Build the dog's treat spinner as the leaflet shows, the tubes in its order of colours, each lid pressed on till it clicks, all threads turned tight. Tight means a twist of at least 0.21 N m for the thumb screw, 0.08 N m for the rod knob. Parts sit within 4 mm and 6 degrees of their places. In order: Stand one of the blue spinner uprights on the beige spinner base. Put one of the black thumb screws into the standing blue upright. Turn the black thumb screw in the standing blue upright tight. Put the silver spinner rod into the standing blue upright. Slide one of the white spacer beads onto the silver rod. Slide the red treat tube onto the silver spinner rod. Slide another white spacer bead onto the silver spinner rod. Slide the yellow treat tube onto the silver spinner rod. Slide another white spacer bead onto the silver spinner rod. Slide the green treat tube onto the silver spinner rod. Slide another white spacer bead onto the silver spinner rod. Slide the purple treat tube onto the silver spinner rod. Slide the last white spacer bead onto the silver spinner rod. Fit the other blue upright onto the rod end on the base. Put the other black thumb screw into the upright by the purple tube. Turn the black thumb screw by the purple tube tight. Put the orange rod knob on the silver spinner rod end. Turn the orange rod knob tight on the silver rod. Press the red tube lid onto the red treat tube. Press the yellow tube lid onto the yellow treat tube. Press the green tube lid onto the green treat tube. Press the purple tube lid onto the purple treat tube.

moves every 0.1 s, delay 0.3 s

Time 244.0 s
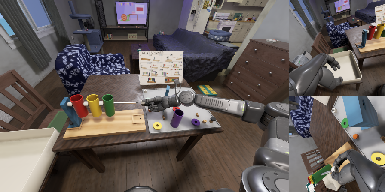C542 R503601353401491486486586549017t515530624i523561625m507563625r490543556l478542551e616566301 L353575247532594513537500407026t515474624i524433626m506433626r490459566l479461560e380586178 E479537

hold
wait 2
Re500506498
Re500510497
Re500514496
Re499515496
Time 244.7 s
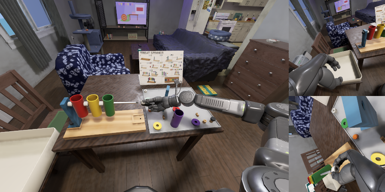C542 R504601353401491486486586549017t515530624i523561625m507563625r490543556l478542551e616566301 L353575247532594513537500407026t515474624i524433626m506433626r490459566l479461560e380586178 E479537

Re500514495
Re499514495
Re498515496
Re498515496
hold
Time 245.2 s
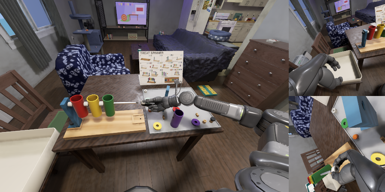C542 R504601353401491486486586549017t515530624i523561625m507563625r490543556l478542551e616573299 L353576247532594513537500407026t515474624i524433626m506433626r490459566l479461560e380586178 E479537

hold
hold
hold
R498499499
R495499498500500499500
R491499498
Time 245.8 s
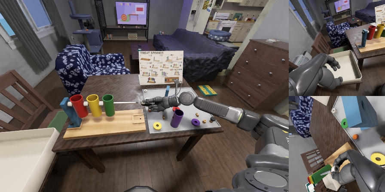C542 R504601353401491486486586549017t515530624i523561625m507563625r490543556l478542551e615578297 L353575247532594513537500407026t515474624i524433626m506433626r490459566l479461560e380586178 E479537

R488498498
R487498498
R486498498
R481499498
R475498497
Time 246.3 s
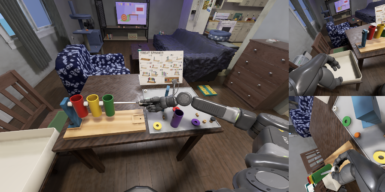C542 R500600352401492486487586549017t515530624i523561625m507563625r490543556l478542551e614578299 L353575247532594513537500407026t515474624i524433626m506433626r490459566l479461560e380586178 E479537

R474498497
R479498497
R489499499
hold
hold
